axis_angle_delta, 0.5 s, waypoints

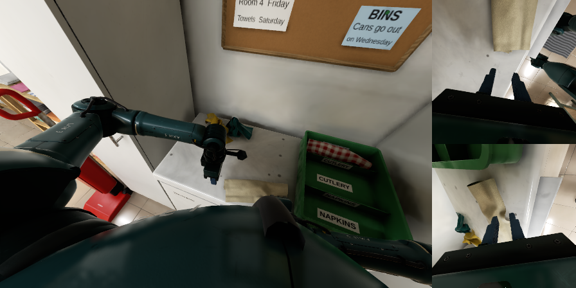R 329 -98 50, 59 10 -80, -79 -13 -60, 24. L 366 112 75, -1 -1 -100, -100 -7 1, 35. Base. Camera 103 24 581, 62 20 -75, 31 -95 0

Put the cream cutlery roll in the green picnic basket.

right position: 1.2 1.7 2.4; rotation: -0.20 0.98 0.00 15.3; gripper: 5.6
left position: 0.0 0.0 0.0; rotation: -0.67 -0.66 -0.34 0.2
base: 0.0 0.0 0.0
